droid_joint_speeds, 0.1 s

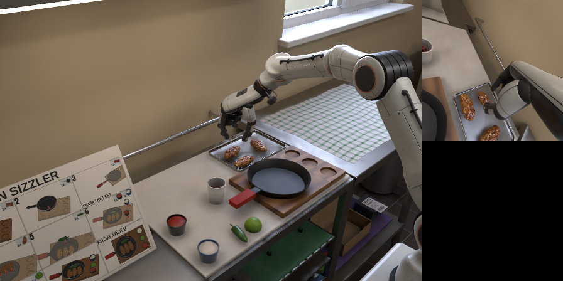R joints 18 42 70 -127 -56 118, 797 -123 109, 5 -6 -100, 81 59 1, 24, tips 21 35 176, 22 98 178, 9 62 105, -14 57 94, -30 55 84. Torso joints 529. Base. Camera -54 759 798, 64 -58 -50, -67 -75 0

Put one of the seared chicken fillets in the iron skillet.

[-0.01, 0.06, 0.06, -0.20, 0.48, 0.51, 0.83, 0.000, 0.000, 0.000, 0.000, 0.000, 0.000, 0.000, 0.000, 0.000, 0.000, 0.000, 0.000, 0.000, 0.000, 0.000, 0.000, 0.000, 0.000, 0.00]
